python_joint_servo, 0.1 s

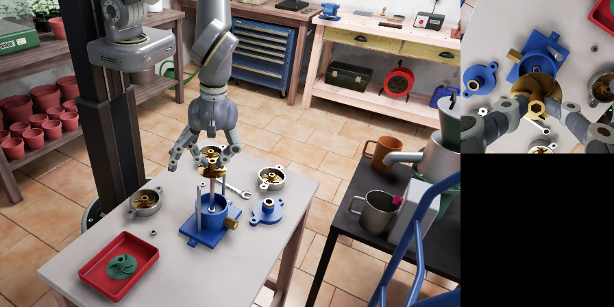R joints 4 55 -50 82 23 75 75, 588 -357 222, 0 0 -100, -92 -39 0, 14, tips 0 -21 175, 30 94 176, 0 16 178, -30 103 174. Torso joints 880. Camera 889 -948 713, -32 75 -58, 90 42 5
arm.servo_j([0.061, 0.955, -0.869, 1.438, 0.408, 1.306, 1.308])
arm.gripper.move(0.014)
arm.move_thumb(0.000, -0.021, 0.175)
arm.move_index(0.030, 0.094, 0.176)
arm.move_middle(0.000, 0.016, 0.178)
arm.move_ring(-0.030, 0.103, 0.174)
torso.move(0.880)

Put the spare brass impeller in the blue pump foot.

arm.servo_j([0.061, 0.957, -0.869, 1.440, 0.412, 1.301, 1.309])
arm.gripper.move(0.000)
arm.move_thumb(0.000, -0.007, 0.170)
arm.move_index(0.030, 0.095, 0.176)
arm.move_middle(0.000, -0.004, 0.169)
arm.move_ring(-0.030, 0.108, 0.170)
